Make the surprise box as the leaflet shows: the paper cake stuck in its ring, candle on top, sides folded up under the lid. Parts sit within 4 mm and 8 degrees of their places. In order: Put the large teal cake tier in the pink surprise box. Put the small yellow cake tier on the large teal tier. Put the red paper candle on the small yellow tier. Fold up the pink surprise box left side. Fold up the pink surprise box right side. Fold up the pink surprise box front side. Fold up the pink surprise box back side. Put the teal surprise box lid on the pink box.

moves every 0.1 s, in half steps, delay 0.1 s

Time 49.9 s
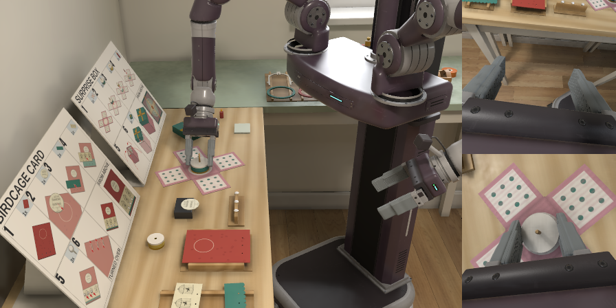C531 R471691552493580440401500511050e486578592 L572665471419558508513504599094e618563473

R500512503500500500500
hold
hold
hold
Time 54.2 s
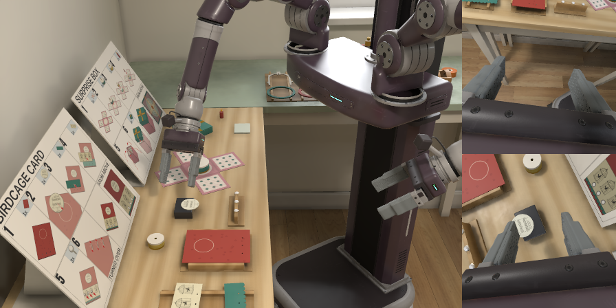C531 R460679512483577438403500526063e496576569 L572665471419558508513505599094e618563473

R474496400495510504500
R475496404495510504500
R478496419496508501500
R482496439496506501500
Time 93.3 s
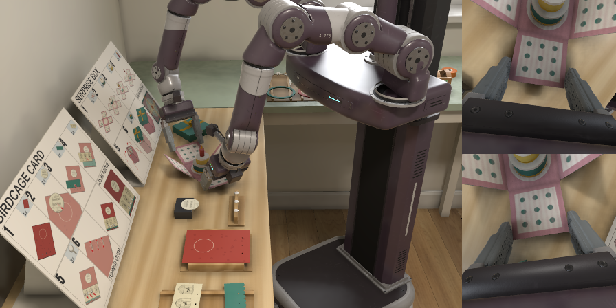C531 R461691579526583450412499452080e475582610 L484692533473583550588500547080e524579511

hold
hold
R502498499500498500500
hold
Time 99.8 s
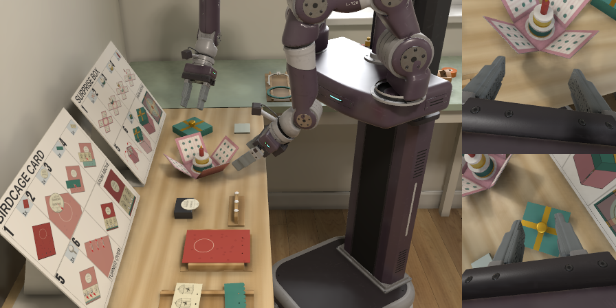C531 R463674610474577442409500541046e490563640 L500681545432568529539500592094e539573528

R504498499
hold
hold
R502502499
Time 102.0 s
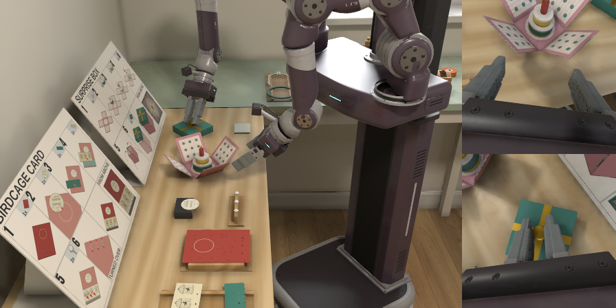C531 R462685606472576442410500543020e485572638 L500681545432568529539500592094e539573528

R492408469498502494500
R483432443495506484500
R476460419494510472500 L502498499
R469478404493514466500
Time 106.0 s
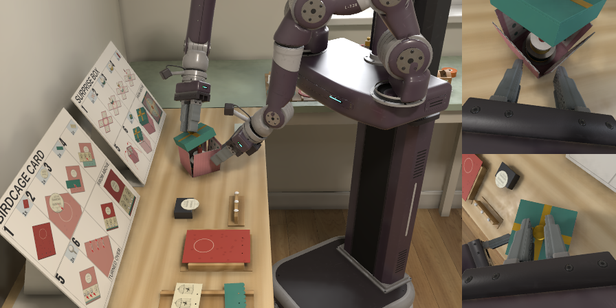C531 R466666556488580442427533560020e493554597 L483683552433569529539500592047e540577535

R515498497 L497498502
R510498497501500504500
R512500496503500510500
R514504495506500518500
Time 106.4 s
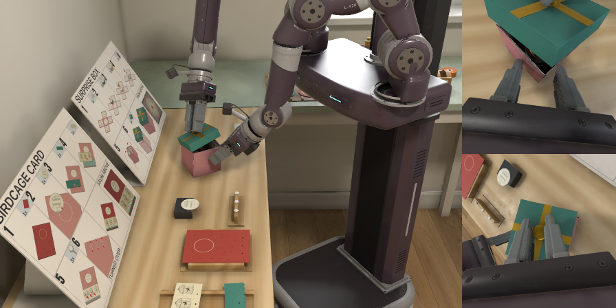C531 R469665555486580442427531561020e495553595 L482683552433569528539500592047e540577535

R516508495508500524500
R516512495508500529500
R515512497508500529500
R512512496509500526500
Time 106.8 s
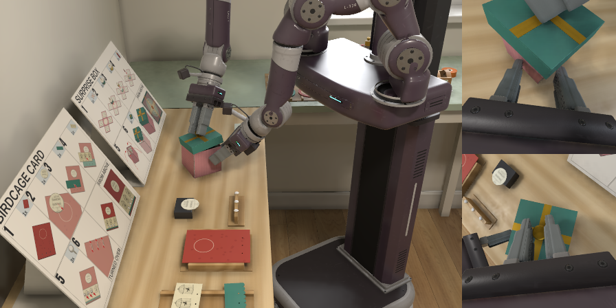C531 R471667554474580446423517562020e499554591 L482683552433569528539500592047e540577535

R510510497507500520500
R509506499504500512500
hold
hold
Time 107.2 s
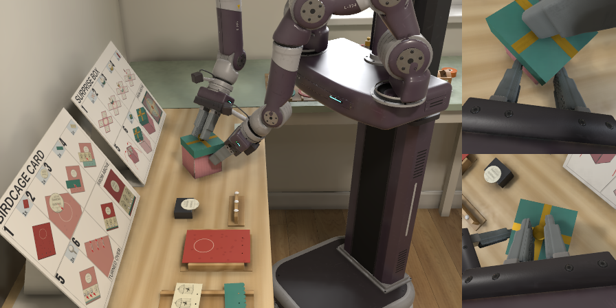C531 R472670554460577450422499562020e501557586 L482683552433569528539500592047e540577535

R503498500500500500500
hold
hold
L525498490
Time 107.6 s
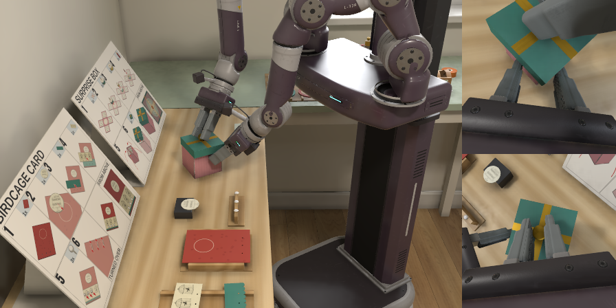C531 R472670554459576450422499562020e501557586 L482683552433569529540500592047e540577535

L549496479
L567490473
R502498499 L567484473500500500533e537482476
R502504499e500502500 L561478475e554480478
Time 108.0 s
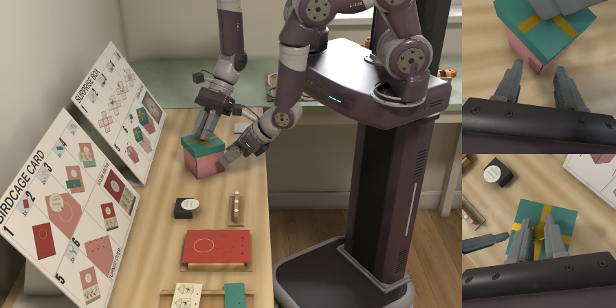C531 R473670554459577450422499562020e501557586 L490682549433568528539501592047e543575532

R501512502502500499500e489510495 L552476480e556480482
R501516502e485512493 L532484489e536486489
R500516503502500499500e488512494 L512494496502500499500
Re495508496
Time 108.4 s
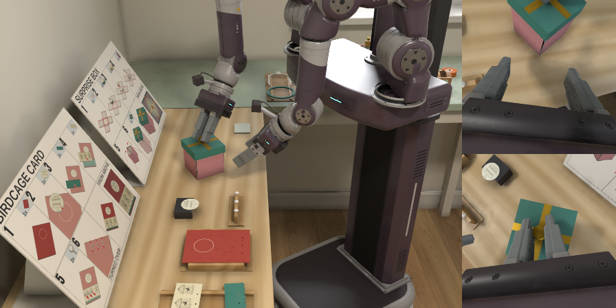C531 R473672554460577451422499562020e500559585 L500678544433568528539501592080e553571529

hold
hold
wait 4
L498500501
hold
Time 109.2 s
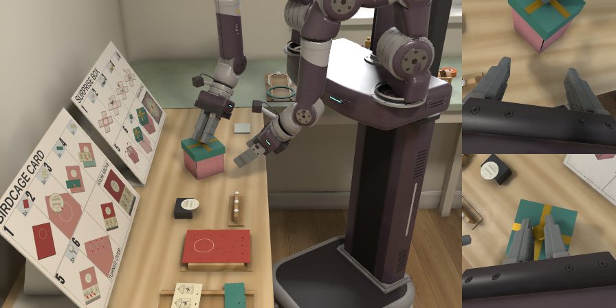C531 R472672554460577451422499562020e499559585 L501678544433568529539500592080e553571529

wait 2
R501500502
R501494502
R501492502
hold
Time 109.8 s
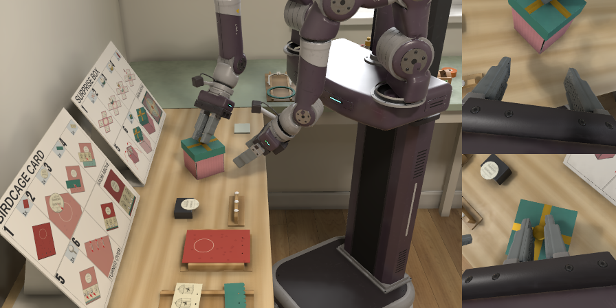C531 R472672554460578451422499562020e500559585 L500678544433568529539500592080e553571529

hold
hold
hold
R502502499
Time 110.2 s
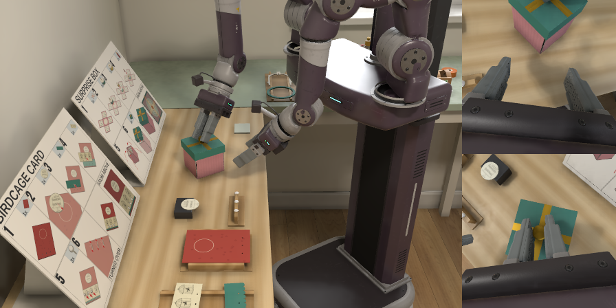C531 R472671554460578451422499562020e500558585 L500678544433568529539500592080e553571529

R502504499
R501504502 L503498500
R501502502500500500530
hold
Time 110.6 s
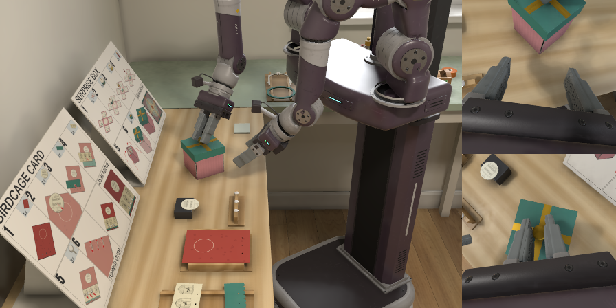C531 R472672554460577451422499562020e500559585 L500678544433568529539500592080e553571529

hold
hold
R504494502
R511478512
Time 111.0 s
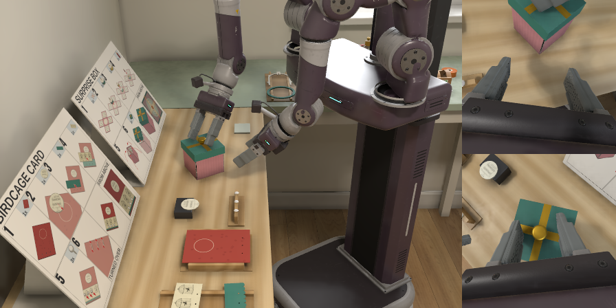C531 R472673554460578451422499562050e500559585 L500678544433568529539500592080e553571529

R518462521500500500530
R528452532500496500500
R534450540500492500500
R541448547500488500500
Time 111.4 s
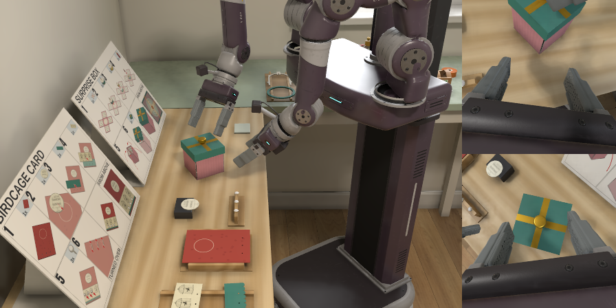C531 R477665559461578450421499561080e503553589 L500678544433568529539500592080e553571529

R544448550500486500500
R540454545500488500500
R531466536502490499500
R520482520
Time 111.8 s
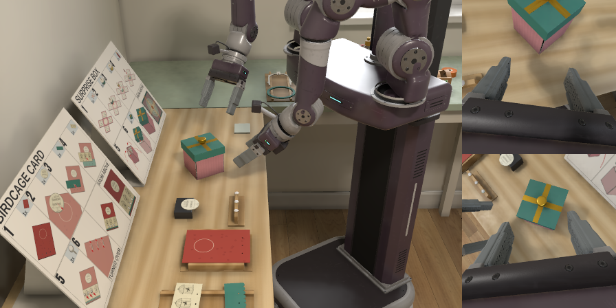C531 R485655568465577447416499554080e511543601 L500678545433568529539500592080e553571529

hold
R502498499
hold
hold
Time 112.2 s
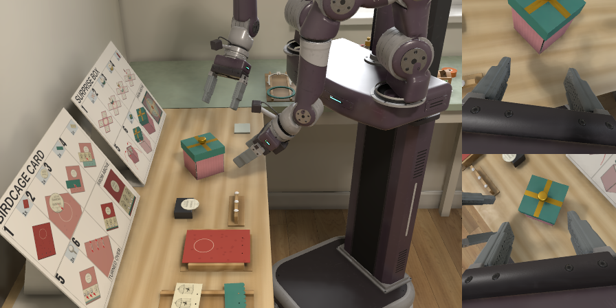C531 R486654570467578447415499552080e513540603 L500678544433568529539500592080e553571529

hold
hold
hold
hold
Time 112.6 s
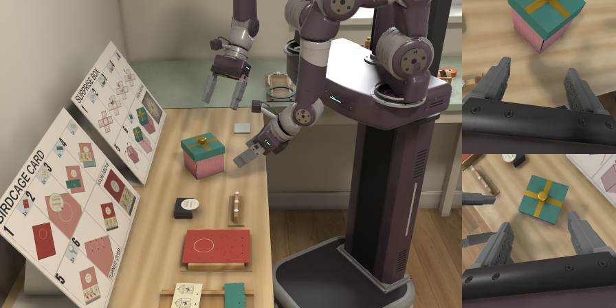C531 R486654570467578447415499552080e513540603 L500678544433568529539500592080e553571529

hold
hold
hold
hold
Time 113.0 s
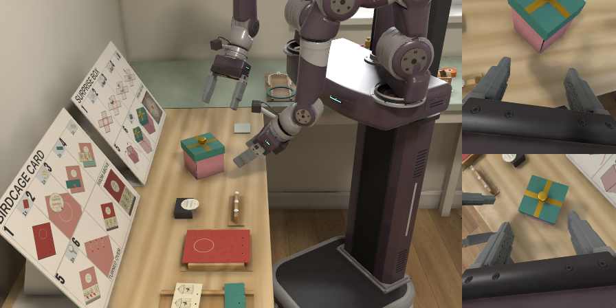C531 R486654570467578447415499552080e513540603 L500678544433568529539500592080e553571529

done
